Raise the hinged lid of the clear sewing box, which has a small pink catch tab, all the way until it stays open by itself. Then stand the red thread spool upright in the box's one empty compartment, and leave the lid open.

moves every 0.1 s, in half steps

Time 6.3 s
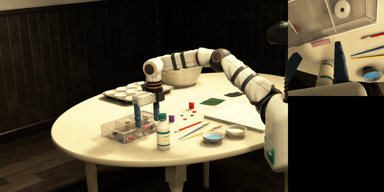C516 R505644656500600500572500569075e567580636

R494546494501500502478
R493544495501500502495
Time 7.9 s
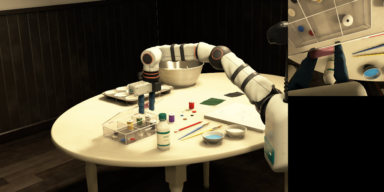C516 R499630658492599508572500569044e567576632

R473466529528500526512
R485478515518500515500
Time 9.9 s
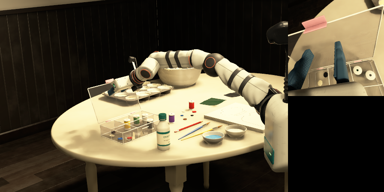C516 R469619692442554561572500569056e561583632

R503498496501500502500
hold
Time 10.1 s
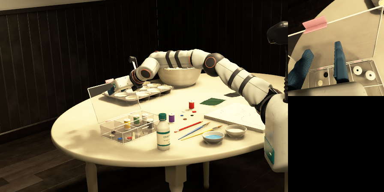C516 R469619692442553561572500569056e562582632

hold
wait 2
R503496496
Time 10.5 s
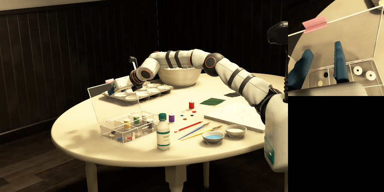C516 R469619692441553561572500569056e562582632

R504496495
hold
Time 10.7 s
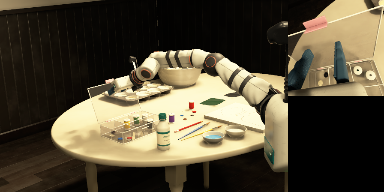C516 R469618692441553561572500569056e562582632

hold
hold
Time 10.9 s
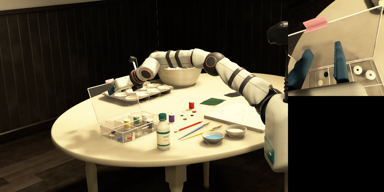C516 R469619692441553561572500569056e562582632

R519496485496510497496
R541494475492522498500
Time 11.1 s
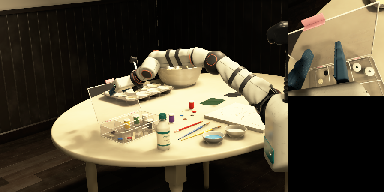C516 R470619691444554562574500567056e562580632

R568492487493526499500
R591498511493526499500
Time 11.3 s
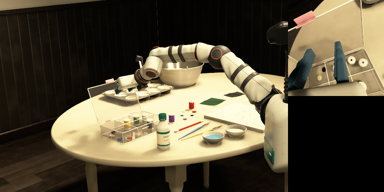C516 R477618689450556566580502560052e566576632

R598504533492526498500
R596508545491528496500
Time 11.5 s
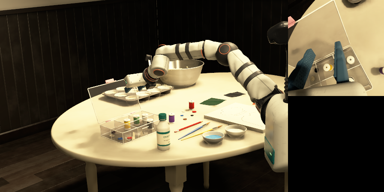C516 R490618694458559569587504550052e573574635

R593510552491528496500
R593510552491526496500
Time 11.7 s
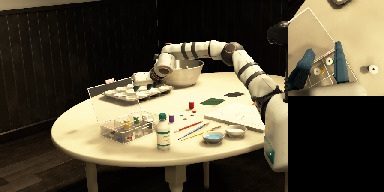C516 R500620700465562571591504541052e579575639

R592510554492526498500
R590512555494528497500
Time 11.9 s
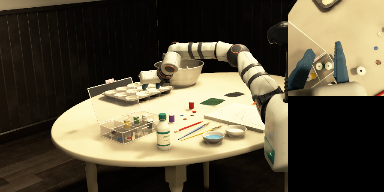C516 R509621707472564572594505532052e585577643

R590512555493528495500
R590512555491528496500
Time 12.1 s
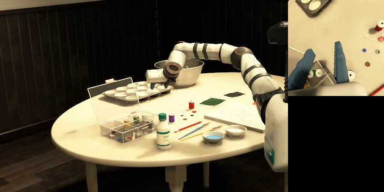C516 R519622713480566572597504523052e589581646

R590512555492528498500
R589514554494526497500
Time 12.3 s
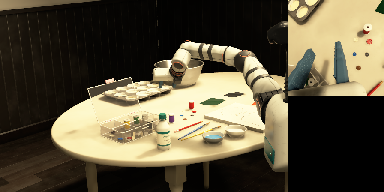C516 R528624719487569572599505513052e593585649

R587516555493526495500
R587518555491526496500
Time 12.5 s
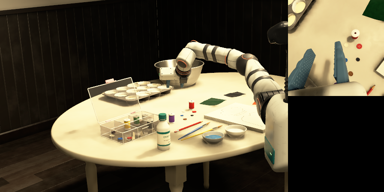C516 R537625726495571570600504503052e595588650

R588522552492526498500
R583528548494526497500
